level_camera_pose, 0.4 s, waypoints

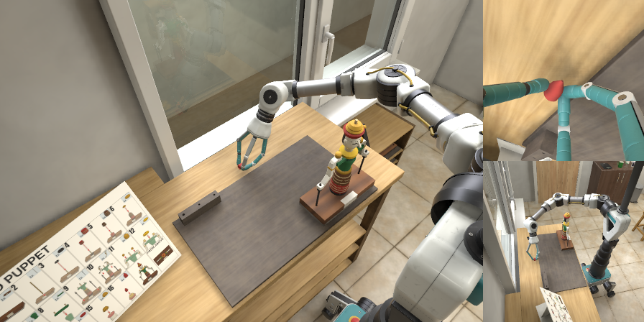R -57 921 749, -39 87 -31, 62 0 -78, 9, tips 0 -26 198, 3 0 199, -2 2 199. Base. Camera 950, -5 76 65, 100 7 0
R486730437461587469562500422009t500500500i500500500m500500500 B500500500

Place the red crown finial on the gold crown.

R486723437461587469562500422017t500512496i482491491m516491492
